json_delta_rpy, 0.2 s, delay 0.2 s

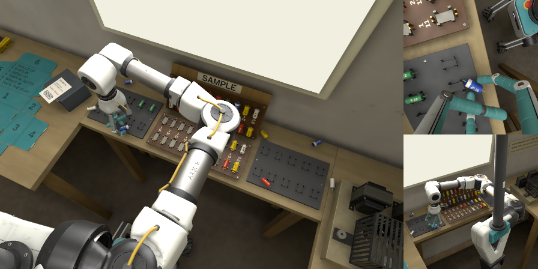R 496 75 15, 0 0 -100, -57 82 0, 49, tips 0 53 154, 17 10 200, -17 10 200. Base. Camera 95 -335 873, 45 13 -88, 24 -97 -2

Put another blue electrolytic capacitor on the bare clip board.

{"arm": {"grip": 0.22, "index": {"index_x": -1.6, "index_y": 0.0, "index_z": -0.7}, "middle": {"middle_x": 1.5, "middle_y": 0.0, "middle_z": 0.3}}}
